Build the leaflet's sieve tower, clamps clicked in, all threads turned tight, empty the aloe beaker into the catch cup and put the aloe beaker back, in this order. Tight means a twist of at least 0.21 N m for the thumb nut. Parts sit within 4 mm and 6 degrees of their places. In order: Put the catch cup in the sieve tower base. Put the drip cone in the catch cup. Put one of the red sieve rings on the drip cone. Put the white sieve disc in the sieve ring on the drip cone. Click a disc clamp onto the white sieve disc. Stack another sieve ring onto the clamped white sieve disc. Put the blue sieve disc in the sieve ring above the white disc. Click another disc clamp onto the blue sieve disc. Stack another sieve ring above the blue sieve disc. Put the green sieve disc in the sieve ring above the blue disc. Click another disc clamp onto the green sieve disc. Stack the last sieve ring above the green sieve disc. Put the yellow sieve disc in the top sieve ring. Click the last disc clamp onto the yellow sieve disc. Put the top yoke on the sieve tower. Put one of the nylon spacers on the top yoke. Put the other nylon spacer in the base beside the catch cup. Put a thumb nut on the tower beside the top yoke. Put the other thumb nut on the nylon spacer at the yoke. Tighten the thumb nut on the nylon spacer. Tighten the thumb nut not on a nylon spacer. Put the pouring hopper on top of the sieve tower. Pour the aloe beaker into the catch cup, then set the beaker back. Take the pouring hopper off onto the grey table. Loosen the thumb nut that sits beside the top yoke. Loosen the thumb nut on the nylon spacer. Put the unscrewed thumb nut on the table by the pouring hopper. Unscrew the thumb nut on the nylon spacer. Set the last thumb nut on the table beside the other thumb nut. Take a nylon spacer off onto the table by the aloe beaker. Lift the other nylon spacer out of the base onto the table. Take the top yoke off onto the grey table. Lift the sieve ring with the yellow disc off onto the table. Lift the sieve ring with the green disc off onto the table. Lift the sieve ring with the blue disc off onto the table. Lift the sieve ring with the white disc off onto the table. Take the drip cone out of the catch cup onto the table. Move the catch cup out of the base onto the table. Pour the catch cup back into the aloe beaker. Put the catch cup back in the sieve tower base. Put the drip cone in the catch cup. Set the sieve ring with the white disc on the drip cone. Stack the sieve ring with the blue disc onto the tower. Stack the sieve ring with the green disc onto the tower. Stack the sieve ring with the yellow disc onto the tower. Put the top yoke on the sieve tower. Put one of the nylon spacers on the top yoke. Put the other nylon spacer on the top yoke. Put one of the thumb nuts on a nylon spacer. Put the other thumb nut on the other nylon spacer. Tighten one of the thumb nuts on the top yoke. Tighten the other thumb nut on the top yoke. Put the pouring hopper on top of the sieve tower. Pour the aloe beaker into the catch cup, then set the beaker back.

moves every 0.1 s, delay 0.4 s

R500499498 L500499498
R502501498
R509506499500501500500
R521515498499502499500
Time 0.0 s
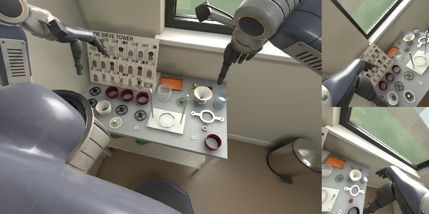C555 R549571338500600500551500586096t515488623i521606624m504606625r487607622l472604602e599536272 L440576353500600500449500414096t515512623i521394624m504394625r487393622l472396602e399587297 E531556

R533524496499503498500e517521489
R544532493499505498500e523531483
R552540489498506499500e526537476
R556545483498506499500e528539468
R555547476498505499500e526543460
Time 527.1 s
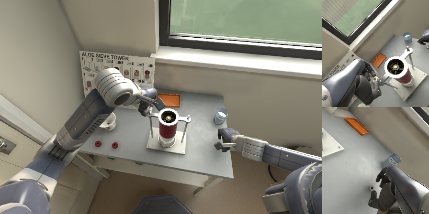C551 R572662326499600500500500600015t517526607i517569608m506544574r490540566l478539560e623570256 L487605334500600500459500409006t518468606i518440608m506456566r490458559l478459554e420604291 E495552

Ll500499499e479477507
Lm500500499e482479506
Lt500498499r500500499
hold
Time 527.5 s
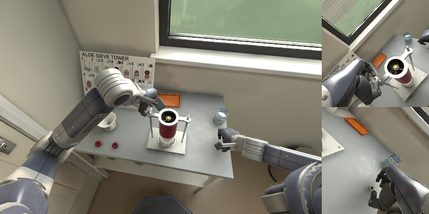C551 R572662327499600500500500600015t517526607i517569608m506544574r490540566l478539560e623570256 L487605334500600500459500409005t518468606i518440608m506456565r490458559l479460553e417601292 E495552

hold
R500503498 L498501499
R500507498500499499500 L498504500
R499510498 L498508499
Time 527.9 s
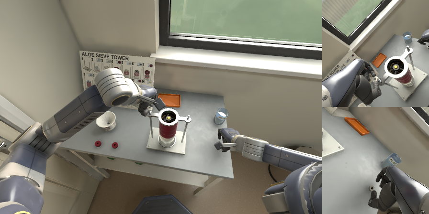C551 R572662326499600500500500600015t517526607i517569608m506544574r490540566l478539560e623569256 L487605334500600500459500409005t518468606i518440608m506456564r490458558l478459552e410593294 E495552

R499510499 L499511499
R500508499 L499511499
R499506498 L499509499
L499508499
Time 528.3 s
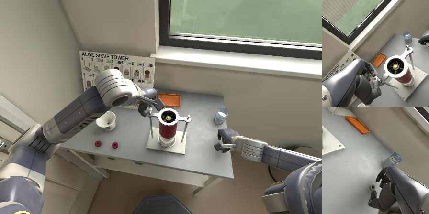C551 R572664326500600500499500600015t517526607i517569608m506544574r490540566l478539560e623571256 L487606335500600499459500409005t518468606i518440608m506456564r490458557l478459552e410594293 E495552

L499507498
hold
L499500499
hold
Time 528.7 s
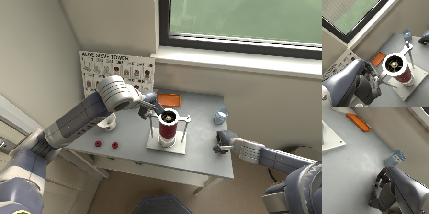C551 R572668326500600500499500600015t517526607i517569608m506544574r490540566l478539560e622574255 L487611335500600499459500409005t518468606i518440608m506456564r490458557l478459552e409597291 E495552

hold
R499500499t500505500i500495500 Lt500499499i500502499
L499498499t500501500i500501500
Ri500495500 Lt500502500i500499500
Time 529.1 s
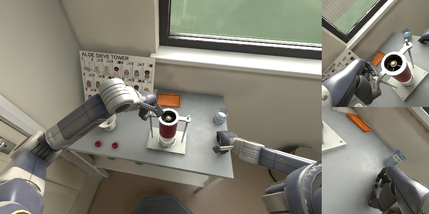C551 R572668326500600500499500600015t517526607i517569608m506544574r490540566l478539560e622574255 L486612335500600499459500409005t518468606i518439608m506456564r490458557l478459552e409598290 E495552

R500500499t501502500i501495500 L499498499t500503501i500497500
Ri501495500 L499496499t500504501i500496500e498495502
Rt501501500i501495500 L499493499t499507501i499492500m500501502r500500502l500501502
Rt500499499i500499499 L499487499t499505500i499494500m500501506r500500503l500502503
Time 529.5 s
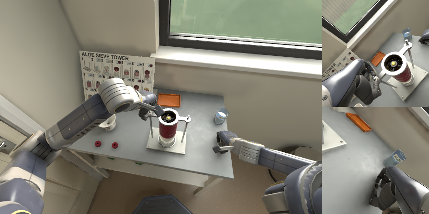C551 R572668326500600500499500600009t517530607i517565608m506544574r490540566l478539560e622575255 L486612335500600499459500409006t518468606i518439608m506456564r490458557l478459552e409598290 E495552

Rt500502498i500498498m500500498r500500498l501500498 L500481498m500500506r500500504l500501502
Rm500500497r500500497 L500481499m500500506r500500504l501502503
R499499500t500504499i500496499m500500497l501500497 L500486499t500500499m500500504r500500502l501502503
R499495500m500500497r500500497l501500497 L499492499m500500503r500500502
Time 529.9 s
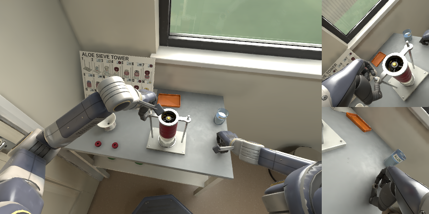C551 R572668326500600500499500600006t518530607i518560608m506544574r490540566l478539560e622575255 L486610335500600500459500409015t517474607i518433608m506456565r490458558l478459553e409596291 E495552

R499491499m500500497r500500497e502492503 Lm500500502r500500502l500500502
R499493499t500503499i501496499m500500497l500500498e502493503
Rm500500497r500500497l500500498e501497502 Lr500501501
Lr500501501l500500501
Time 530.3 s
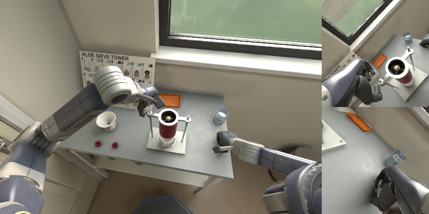C551 R572668326500600500499500600005t518532606i518560607m506544571r490540563l479539557e622575255 L487603335500600500459500409017t517476606i517431608m506457573r490458562l479462557e410592294 E495552

Rm500500497r500501498l500501498
hold
Lt501502504i500496505m500500504l501499501
Ri500495498m500501499r500501499l500501499 Lt501511513i500485514m499496522r500500501
